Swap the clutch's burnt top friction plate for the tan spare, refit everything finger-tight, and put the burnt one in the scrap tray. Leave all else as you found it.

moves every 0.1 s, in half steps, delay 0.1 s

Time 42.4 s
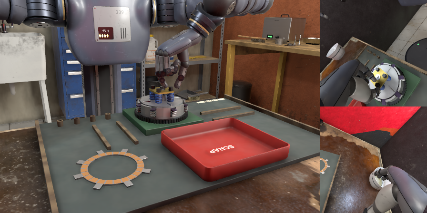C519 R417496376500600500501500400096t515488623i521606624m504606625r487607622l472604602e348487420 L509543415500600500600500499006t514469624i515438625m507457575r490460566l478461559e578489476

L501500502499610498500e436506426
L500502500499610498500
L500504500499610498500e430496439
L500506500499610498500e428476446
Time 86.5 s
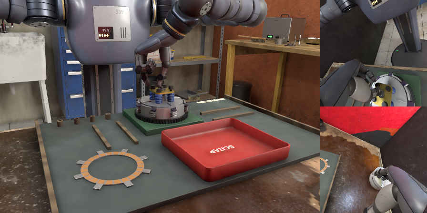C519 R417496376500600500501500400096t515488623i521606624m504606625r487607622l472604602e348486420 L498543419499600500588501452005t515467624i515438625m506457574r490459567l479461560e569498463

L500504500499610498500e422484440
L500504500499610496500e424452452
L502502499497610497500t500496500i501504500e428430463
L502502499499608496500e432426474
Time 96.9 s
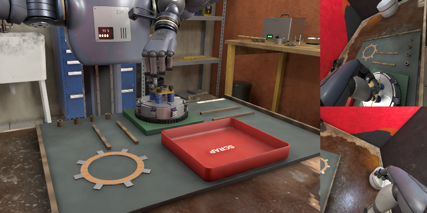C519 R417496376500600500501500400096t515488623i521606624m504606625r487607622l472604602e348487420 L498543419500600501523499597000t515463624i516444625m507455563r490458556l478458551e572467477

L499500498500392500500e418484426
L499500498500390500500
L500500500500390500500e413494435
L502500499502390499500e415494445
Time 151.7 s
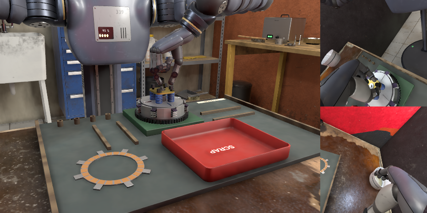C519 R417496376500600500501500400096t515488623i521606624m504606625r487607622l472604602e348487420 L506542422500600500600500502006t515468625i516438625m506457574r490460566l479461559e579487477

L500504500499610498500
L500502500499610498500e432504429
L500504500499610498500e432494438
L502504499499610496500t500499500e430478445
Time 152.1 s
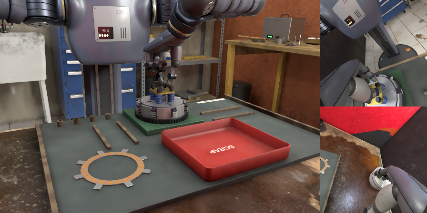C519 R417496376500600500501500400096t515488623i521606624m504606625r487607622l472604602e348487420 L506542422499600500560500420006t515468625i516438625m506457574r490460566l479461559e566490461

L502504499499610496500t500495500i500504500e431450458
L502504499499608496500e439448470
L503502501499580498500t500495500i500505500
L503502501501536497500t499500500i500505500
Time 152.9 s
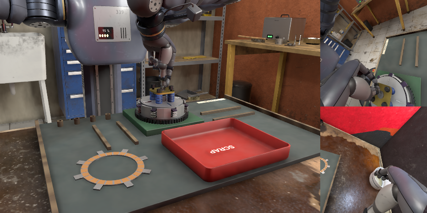C519 R417496376500600500501500400096t515488623i521606624m504606625r487607622l472604602e348487420 L506543422500600500466500406000t515465625i516443626m506457574r490460566l479461559e550482451

L500502500500426500500m500500497r500500497l501500497e527504515
L502500499500398500500t502485495m500500497r500500497
L500500500500392500500m500500497r500500497l501499498e555504539
L500500500498392501500m500500497r500500497l500500498
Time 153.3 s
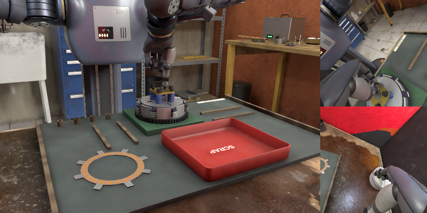C519 R417496376500600500501500400096t515488623i521606624m504606625r487607622l472604602e348486420 L506543422500600500513500401000t515463624i516443625m506456571r490460563l479461557e556483454

L500500500498390501500e568496560
L500500500501390502500t502486495m500500497r500500497l500500498
L500500500501392502500e563484575
L500500500498392501500
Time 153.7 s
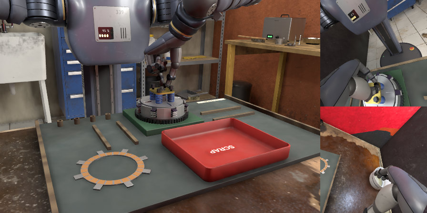C519 R417496376500600500501500400096t515488623i521606624m504606625r487607622l472604602e348487420 L506543422501600500582499443000t515463624i516443625m506456568r490460560l479461554e570483467

L500500500498392501500m500500497r500499498l500499498e542462576
L499500498498396501500
L499500498498406501500e504434550
L499500498499418503500m500499498r499499499l500499499
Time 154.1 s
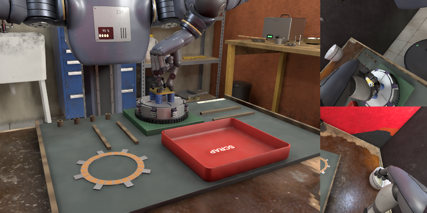C519 R417496376500600500501500400096t515488623i521606624m504606625r487607622l472604602e348487420 L506543422501600500598499520000t515463624i516443625m506456564r490459557l479459552e579474482

L499500498501440502500
L499500498500462500500
L499500498500472500500r500498499e466442500
L499500498500474500500
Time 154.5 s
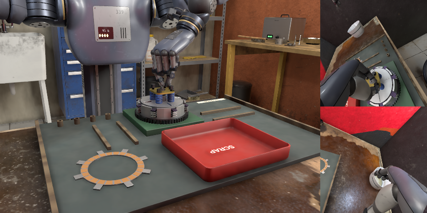C519 R417496376500600500501500400096t515488623i521606624m504606625r487607622l472604602e348487420 L506543422500600500580500560000t515463624i516443625m506455563r490458556l478459551e575459488

L499500498500474500500
L499500498500474500500e440436495
L501500497500474500500e442446494
L500500500500474500500e463468497
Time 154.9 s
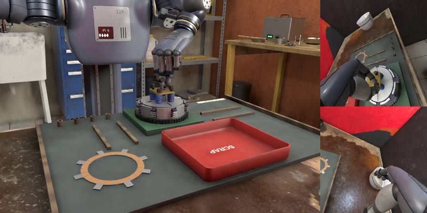C519 R417496376500600500501500400096t515488623i521606624m504606625r487607622l472604602e348487420 L506543422500600500566500575000t515463624i516443625m506455563r490457556l478458551e564446487

L500502500502470499500e497498499
L500502500502462499500
L501500497500456500500
L501500497498456501500
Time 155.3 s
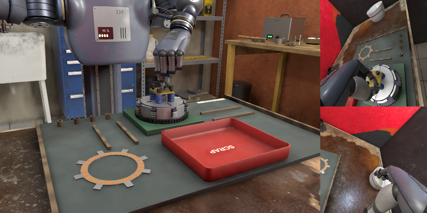C519 R416496376500600500501500400096t515488623i521606624m504606625r487607622l472604602e348487420 L506543422500600501545499589000t514463624i516443625m506455563r490457556l478458551e562444487

L501500497498456501500
L501500497500440500500
L501500497500412500500e457494450
L501500497500394500500
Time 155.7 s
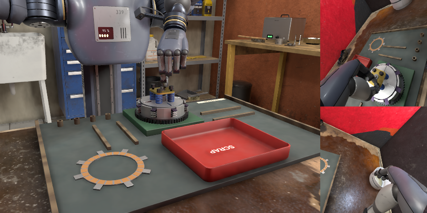C519 R417496376500600500501500400096t515488623i521606624m504606625r487607622l472604602e348487420 L506543422500600500508500600000t515463624i516443625m506455563r490457556l478458551e565449483

L501500497500390500500e412482431
L501500497500390500500e418498431
L501500497501390497500e456544425
L502502499502390499500t504485495i502511496e481574428
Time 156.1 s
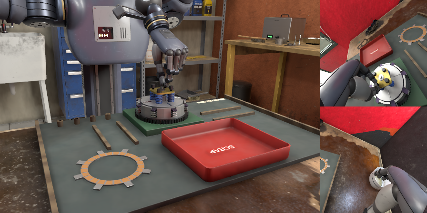C519 R416496376500600500501500400096t515488623i521606624m504606625r487607622l472604602e348486420 L506543422499600499434500575000t515464624i516444625m506455563r490457556l478458551e549447469

L502502499503390501500
L502500499502390499500
L500500500502390499500i502510496
L502500499502446499500t502493498i501505498e477500490
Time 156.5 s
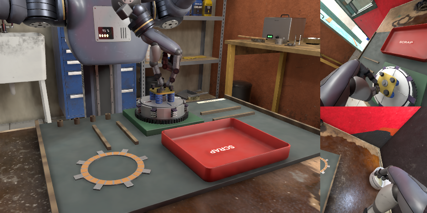C519 R416496376500600500501500400096t515488623i521606624m504606625r487607622l472604602e348487420 L506543422500600499400500502000t515464624i516444625m506455563r490457556l478458551e543459457

L502500499502536499500t500501500i500501500
L502496499500592500500t500502500i499499500
L502496499501608502500t500503500i499497500e545476539
L500498500501610502500
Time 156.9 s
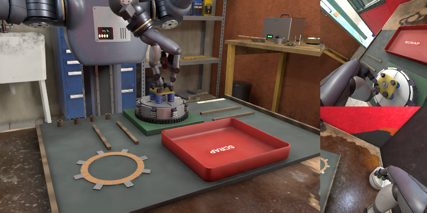C519 R416496376500600500501500400096t515488623i521606624m504606625r487607622l472604602e348487420 L506543422500600500401500511002t515466625i516443625m506455563r490457556l478458551e543457458

L499496503500610500500
L499496503500610500500e580500564
L501496502500610500500t500501500m500500501
L500498500500608500500t500501500i500499500m500500502r500501502l501502503e585520577
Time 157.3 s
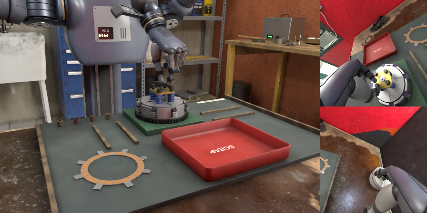C519 R416496376500600500501500400096t515488623i521606624m504606625r487607622l472604602e348487420 L506542422500600500441500581005t515468624i516441625m506455563r490457556l478458551e557455469

L500500500500606500500i500498500m500501507r500502506l501502506
L500500500501594502500m500501504r500502504l500501504e555518565
L500500500501576502500m500501507r500502506l500501502e526498546
L500500500501564502500m500499504r500501505l500500502
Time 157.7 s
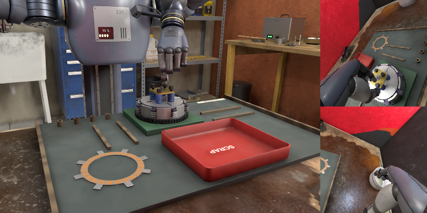C519 R417496376500600500501500400096t515488623i521606624m504606625r487607622l472604602e348487420 L506542422501600501515499599006t515469624i516439625m506456568r490459560l479460556e573459484

L500500500500560500500r500501505
L501498497498558501500m500500502r500500502e517522511
L501498497498556501500m500500502r500500501l500500502e534558506
L500500500500554500500t500499500e540584500
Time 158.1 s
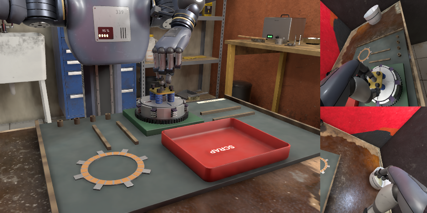C519 R416496376500600500501500400096t515488623i521606624m504606625r487607622l472604602e348487420 L506542422501600500558499581007t515469624i516439625m507455572r490460565l478461557e576460489

L501502502500556500500m500500502e534592494
L501502502500568500500l501500501e521596481
L500500500500582500500m500501501
L500500500500592500500
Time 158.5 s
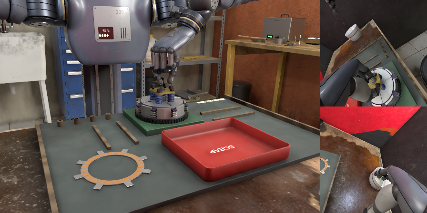C519 R417496376500600500501500400096t515488623i521606624m504606625r487607622l472604602e348487420 L506542422501600500588499548006t515468624i516439625m507456574r490460566l478461559e583480487

L498500501500602500500
L498502501500608500500e457524426
L500502500500610500500
L500502500499610498500
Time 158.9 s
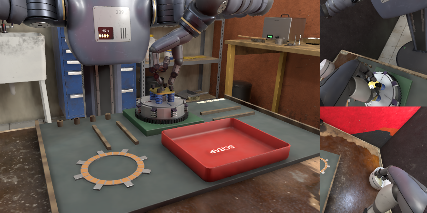C519 R417496376500600500501500400096t515488623i521606624m504606625r487607622l472604602e348487420 L506542422500600500597500475005t515468624i516439625m507457574r490460566l479461559e577490474

L500504500499610498500e431506426
L500506500499608498500
L500504500499608496500e433476446
L503504501499610496500t500495500i500503501e430436456
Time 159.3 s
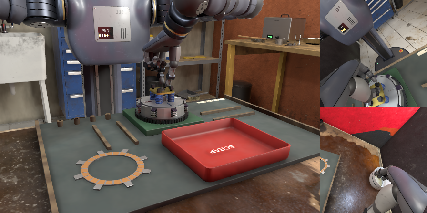C519 R417496376500600500501500400096t515488623i521606624m504606625r487607622l472604602e348487420 L506542422499600500547500412005t515468624i516439625m507457574r490460566l479461559e563492459

L503502501499610496500e437434468
L502502499499588498500t500495500i500504500
L502502499501546497500t500500499i500506500
Lt500499500i500504500
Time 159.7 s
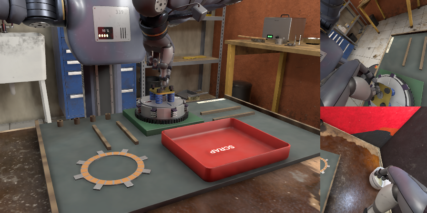C519 R416496376500600500500500400096t515488623i521606624m504606625r487607622l472604602e348487420 L506543422499600500472500404001t515465625i516441626m507457574r490460566l479461559e551482452

Lt501494498i501507498m500500499
Lt502487496i502511495m500500497r500500497l500500498
L500502500498478501500t502483494i502514494e506494504
L500502500498436501500m500500497r500500497l501500497
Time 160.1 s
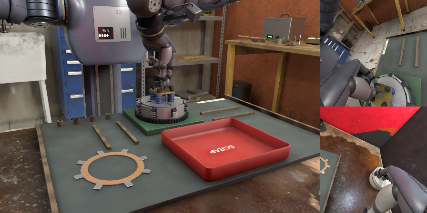C519 R417496376500600500501500400096t515488623i521606624m504606625r487607622l472604602e348487420 L506543422500600500466500406000t515464624i516443626m507457573r490460565l479461559e550482451

L502500499498404501500m500500497r500500497l501500497e542506525
L500500500501394502500t502485495m500500497r500500497
L500500500501394502500m500500497r500500497l500500498e559504544
L500500500500394500500m500500497r500500497l500500498
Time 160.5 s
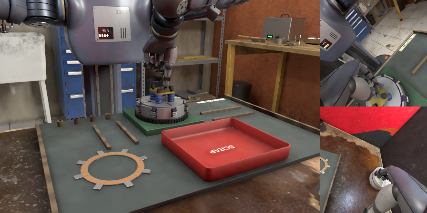C519 R417496376500600500501500400096t515488623i521606624m504606625r487607622l472604602e348487420 L506543422500600500528500404000t514463624i516443626m507456569r490460561l479461555e558483456

L500500500498392501500e565492563
L500500500498392501500m500500497r500499497l500499498
L500500500498392501500e556480575
L499502498498392501500m500500497l500499498
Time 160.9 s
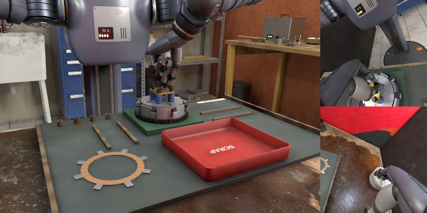C519 R417496376500600500501500400096t515488623i521606624m504606625r487607622l472604602e348487420 L506543422501600500589499455000t514463624i516443626m507456566r491460558l479460553e572482469

L499502498498396501500e533458571
L501500497499404503500m500499498r499499499l500499499e514438559
L501500497499414503500
L499500498500438500500
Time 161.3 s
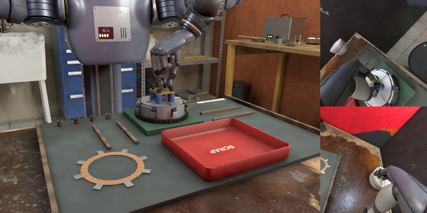C519 R417496376500600500501500400096t515488623i521606624m504606625r487607622l472604602e348487420 L506543422501600500595499531000t515463624i516443626m507456564r490459557l478459551e579472484

L499500498500460500500t502486495r500498499
L499502498500470500500e469444503
L499502498500472500500
L499500498500472500500
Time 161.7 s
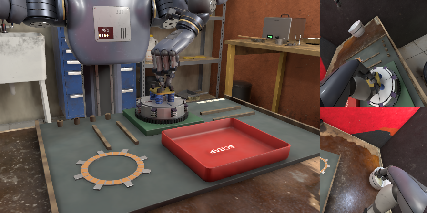C519 R417496376500600500501500400096t515488623i521606624m504606625r487607622l472604602e348487420 L506543422500600500577500563000t515463624i516444625m507455563r490457556l478459551e574459488

L499502498500472500500
L502502499499472498500e434432491
L502500499501472497500e450454493
L500500500502472499500e475478497
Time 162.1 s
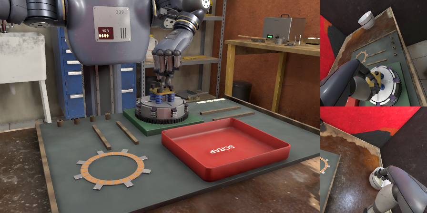C519 R417496376500600500501500400096t515488623i521606624m504606625r487607622l472604602e348487420 L506543422500600500562500578000t515463624i516444625m507455563r490457556l478459551e562444487

L500500500501472502500
L502500499501472502500
L502500499500472500500e539540500
L500500500499472498500e535542497
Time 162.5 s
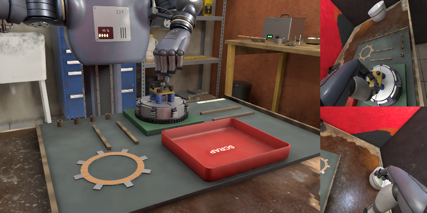C519 R417496376500600500501500400096t515488623i521606624m504606625r487607622l472604602e348487420 L506543422500600501545499590000t515463624i516444625m507455563r490457556l478459551e562444487

L500500500500472500500
L500500500500472500500e512520491
L500498500500452500500
L502496499500422500500e467494457
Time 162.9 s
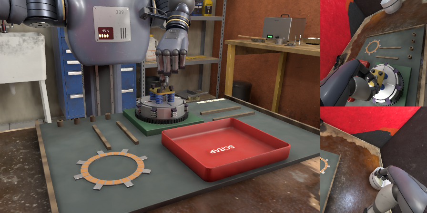C519 R417496376500600500501500400096t515488623i521606624m504606625r487607622l472604602e348487420 L506543422500600501524499597000t515463624i516444625m507455563r490457556l478459551e568451486

L502496499500428500500
L499498498497462499500
hold
L503500501500500500500
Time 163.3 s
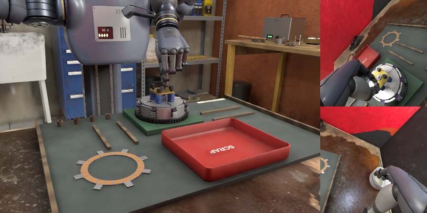C519 R416496376500600500501500400096t515488623i521606624m504606625r487607622l472604602e348486420 L506542422500600500480500598000t515463624i516444625m507455563r490457556l478459551e562450478

hold
L500500500
hold
L500504500
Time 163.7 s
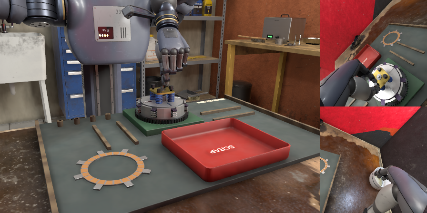C519 R417496376500600500501500400096t515488623i521606624m504606625r487607622l472604602e348487420 L506542422500600500480500598000t515463624i516444625m507455563r490457556l478459551e562450478

L500506500t500492498i501507498
Lt500499500i500499500
Lt500501500i500498500
Lt500502500i499497500
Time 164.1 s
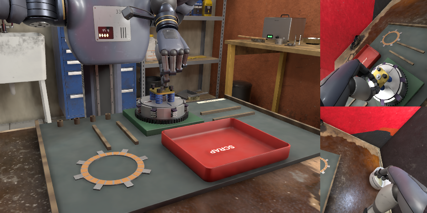C519 R417496376500600500501500400096t515488623i521606624m504606625r487607622l472604602e348486420 L506543422500600500480500598000t515465625i516444626m507455563r490457556l478459551e562450478

Lt500503499i499496500
hold
hold
Li500499500m500500502r500501502l500501502
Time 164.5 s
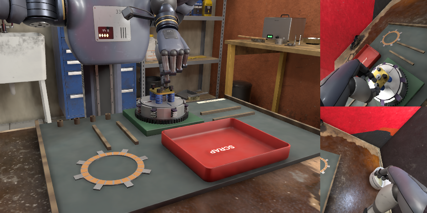C519 R417496376500600500501500400096t515488623i521606624m504606625r487607622l472604602e348487420 L506543422500600500480500598005t515467624i515440626m507455563r490457556l478459551e562451478

L500482500500506500500m500500504r500502506l500501503
L500452500500514500500m500501504r500501504l501503504
L499448496500534500500t500500501m499501507r500503504l501501505
L496470495502562499500m499500505r500502504e533502547
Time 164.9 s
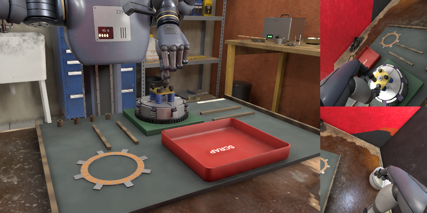C519 R417496376500600500501500400096t515488623i521606624m504606625r487607622l472604602e348486420 L506538422500600500485500599006t515468624i516438626m507455566r490459560l478460554e563448482

L499490492502576499500l500500503e534514538
L498498490500572500500m500500502e528518524
L497502493498564501500m500500502r500500502l500500502e536538510
L497504493498562501500m500500502e551572500
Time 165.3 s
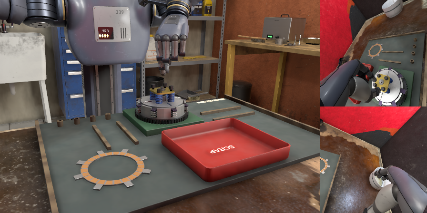C519 R417496376500600500501500400096t515488623i521606624m504606625r487607622l472604602e348487420 L505535420500600501534499594006t515468625i516438626m506456571r490461564l479461558e569450489

L499506492500564500500m500500502r500499501e556602489
L500506494500566500500r500499501e547614482
L500506494500570500500e531614473
L497506493500580500500e512618457
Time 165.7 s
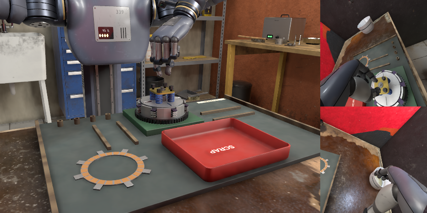C519 R417496376500600500501500400096t515488623i521606624m504606625r487607622l472604602e348487420 L505535418500600500574500568006t515468625i516438626m506456574r490460565l478461559e580470487

L496508491500592500500e489596442
L496510489500600500500e467560431
L495508487498602501500e452534424
L494506489498602501500
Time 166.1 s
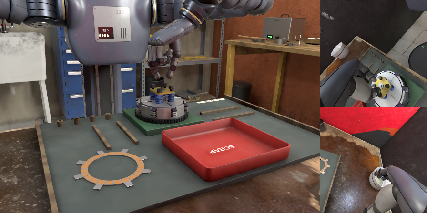C519 R417496376500600500501500400096t515488623i521606624m504606625r487607622l472604602e348487420 L504537416500600501600500507006t515468625i516438626m506456574r490460566l478461560e578490476

L496506489499600498500
L496508489499600498500e425496428
L496508489499600498500e421488434
L496506489499600498500e420490441
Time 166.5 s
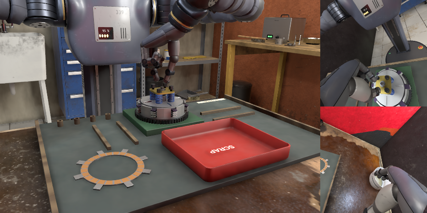C519 R417496376500600500501500400096t515488623i521606624m504606625r487607622l472604602e348487420 L503539414499600500577501436006t515468625i516438626m506456574r490460566l478461560e564493459

L496508491499600498500e421474451
L498506490499590496500e429450465
L499504492499574496500e443444479
L500502496499544498500e466464489
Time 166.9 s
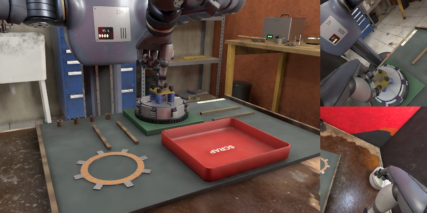C519 R417496376500600500501500400096t515488623i521606624m504606625r487607622l472604602e348487420 L502540412499600500514500401006t515468625i516438626m506456574r490460566l478461560e548487449

L501502497500516500500
L502500499
hold
L500502500
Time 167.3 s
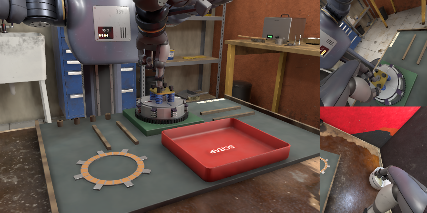C519 R417496376500600500501500400096t515488623i521606624m504606625r487607622l472604602e348486420 L502540411500600500494500400006t515468625i516438626m506456574r490460566l478461560e543483447

L500512500
L501524502500498500500
L501520502
hold
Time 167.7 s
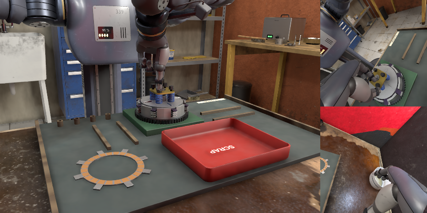C519 R416496376500600500501500400096t515488623i521606624m504606625r487607622l472604602e348486420 L502543411500600500495500400005t515468625i516440625m506456574r490460566l478461560e543485447

L502508499t500494500i500503501
hold
Lt500494500i500504501
Lt500499500i501506500
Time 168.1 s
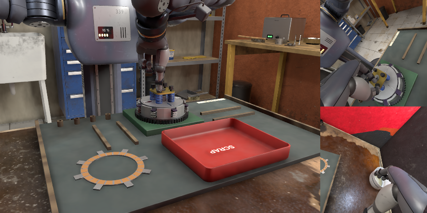C519 R416496376500600500501500400096t515488623i521606624m504606625r487607622l472604602e348486420 L502543411500600500495500400001t515465625i516442626m506456574r490460566l478461560e543485447

Lt500496499
Lt500491497i501508497m500500499r500500499l500500499
Lt501489496i502508496m500500497r500500497l501500498
Lt501488497i502510497
